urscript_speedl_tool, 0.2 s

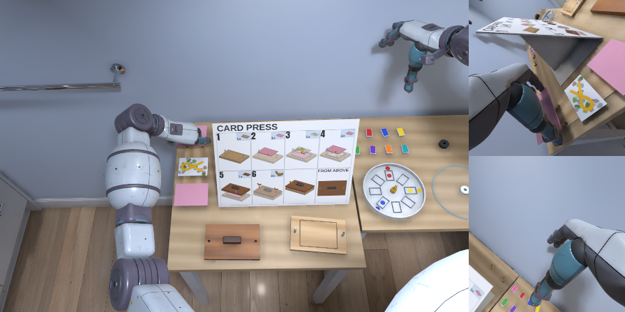R 388 775 714, -10 99 12, -25 -14 96, 119, tips 21 -14 152, 30 130 154, 6 130 155. L -197 1101 698, 5 92 39, -100 4 3, 73, tips 22 8 153, 21 -118 155, 9 -54 83. Base. Camera 1991, -4 87 50, 100 4 0

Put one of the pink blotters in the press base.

speedl(in_tool([-0.001, -0.001, 0.001, 0.00, 0.00, 0.00]), a=5) # right
rq_move(0) # right
set_thumb([0.000, 0.000, 0.000]) # right
set_index([0.000, 0.000, 0.000]) # right
set_middle([0.000, 0.000, 0.000]) # right
speedl(in_tool([0.177, 0.014, -0.156, 0.41, -0.45, 0.08]), a=5) # left
rq_move(130) # left
set_thumb([0.000, 0.000, 0.000]) # left
set_index([0.000, 0.000, 0.000]) # left
set_middle([0.000, -0.001, -0.009]) # left
set_base([0.000, 0.000, 0.00])
